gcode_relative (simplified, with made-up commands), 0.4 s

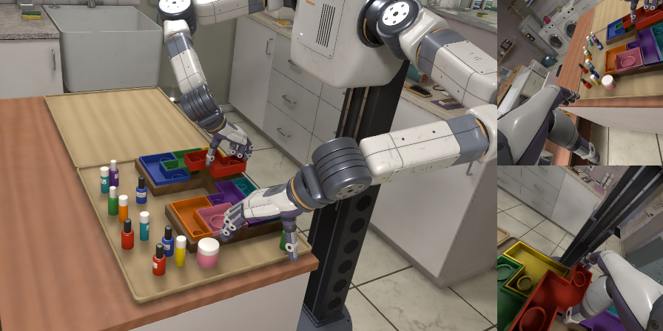R 325 -31 94, -3 -10 -99, -100 -2 3, 89, tips 15 -6 124, 24 98 125, 6 98 125, -10 43 56, -22 42 51. L 479 419 198, 0 0 -100, -57 82 0, 96, tips 15 12 123, 21 -106 124, 4 -106 125, -13 -107 122, -28 -104 102. Base. Camera 854 953 715, -45 -74 -49, -88 46 12

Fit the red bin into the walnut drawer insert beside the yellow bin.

T1 G91 G1 X-1.9 Y-0.9 Z-9.3 A-0.1 B-0.4 C-0.4 S74.6
T1 M100 (thumb) 0.6 -1.5 1.1
